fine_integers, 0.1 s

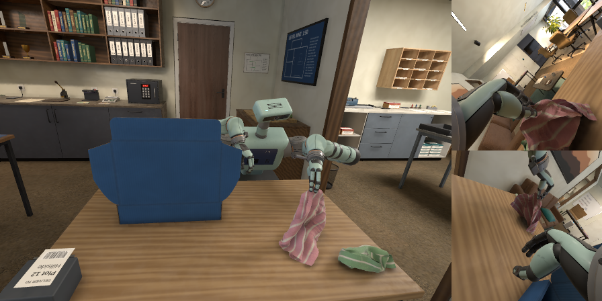R 456 -154 162, 0 0 -100, 90 43 0, 30, tips 13 18 104, 17 61 105, 3 60 105. L 682 33 189, 43 -16 -89, -84 29 -46, 0, tips 12 -32 106, 18 -44 106, 3 -44 106. Base. Camera 1302 -373 566, -93 14 -35, 13 99 5
45586,-15411,16216,-16779,-26531,-33,2962,1261,1838,10408,1738,6077,10523,344,6045,10538,68209,3337,18948,-16252,22977,-5627,0,1240,-3184,10595,1767,-4449,10616,267,-4367,10591,0,0,0

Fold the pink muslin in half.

45610,-15436,16192,-16779,-26531,-28,2924,1277,1834,10405,1735,6082,10520,347,6050,10534,66284,4047,20294,-16187,22877,-5815,0,1565,-5849,9500,1616,-2796,9893,378,-3534,10172,1,-8,1
